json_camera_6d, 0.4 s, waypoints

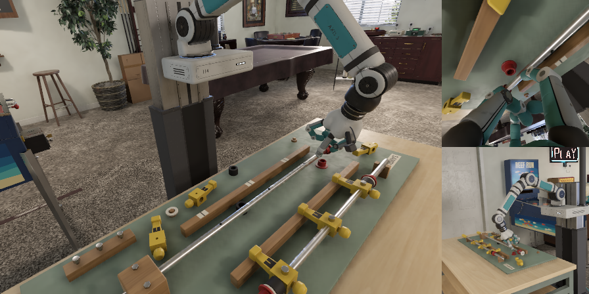R 324 5 746, -14 63 76, -42 -73 54, 39, tips 0 28 100, 27 -9 147, 16 22 108, -16 22 108, -28 -9 146. Base. Camera 452, -6 -88 -47
{"arm": {"position": [0.324, 0.005, 0.746], "rotation": [-0.899, 0.243, -0.363, -0.416, -0.733, 0.538], "gripper": 0.039, "thumb": [0.000, 0.028, 0.100], "index": [0.027, -0.009, 0.147], "middle": [0.016, 0.022, 0.108], "ring": [-0.016, 0.022, 0.108], "little": [-0.028, -0.009, 0.146]}, "base": [0.000, 0.000, 0.000]}

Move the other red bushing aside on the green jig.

{"arm": {"position": [0.326, 0.016, 0.751], "rotation": [-0.846, 0.291, -0.446, -0.504, -0.708, 0.494], "gripper": 0.039, "thumb": [0.000, 0.028, 0.100], "index": [0.027, -0.009, 0.147], "middle": [0.016, 0.022, 0.108], "ring": [-0.016, 0.022, 0.108], "little": [-0.028, -0.009, 0.147]}, "base": [0.000, 0.000, 0.000]}
